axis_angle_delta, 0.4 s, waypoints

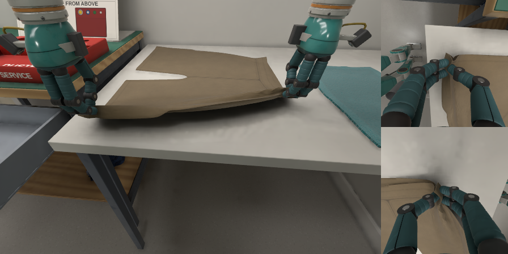R 563 -187 848, -1 1 -100, -100 0 1, 0, tips 0 -16 144, 12 -1 144, -12 -1 145. L 450 239 852, -1 0 -100, 100 1 -1, 0, tips 0 13 144, 12 1 145, -12 1 144. Base. Head 6 40. Camera 193 8 1040, 76 8 -64, 10 -99 0

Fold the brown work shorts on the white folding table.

right position: -3.3 -0.8 1.0; rotation: -0.16 0.97 -0.20 0.2; thumb: 0.0 2.2 -1.1; index: 0.0 -1.5 -0.9; middle: 0.0 -1.6 -1.0
left position: -3.2 -0.7 1.1; rotation: 0.17 0.98 0.12 0.2; thumb: 0.0 -2.2 -1.1; index: 0.0 1.5 -0.9; middle: 0.0 1.5 -0.9
base: 0.0 0.0 0.0
